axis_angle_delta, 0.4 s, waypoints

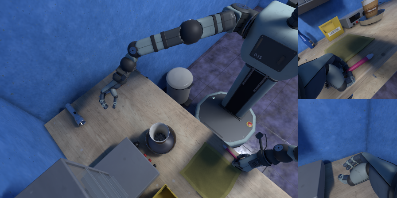R 749 -351 203, 55 61 -57, 73 -68 -2, 24, tips 12 21 104, 17 58 105, 4 58 105, -11 58 102. L 481 181 -3, -3 -38 -93, -99 11 -1, 0, tips 15 -29 89, 16 -46 91, 5 -37 55, -8 -34 50. Camera 810 54 896, -26 -39 -88, -72 69 -9

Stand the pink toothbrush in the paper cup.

right position: 0.0 0.0 0.0; gripper: 2.4; thumb: 0.0 0.0 0.0; index: 0.0 0.0 0.0; middle: 0.0 -0.1 0.0; ring: 0.0 0.0 0.0
left position: 0.5 -0.8 3.3; rotation: 0.59 -0.24 -0.77 6.2; thumb: 0.0 -0.2 -0.1; index: 0.0 0.2 -0.1; middle: 0.0 -0.1 -0.2; ring: 0.0 -0.1 -0.2
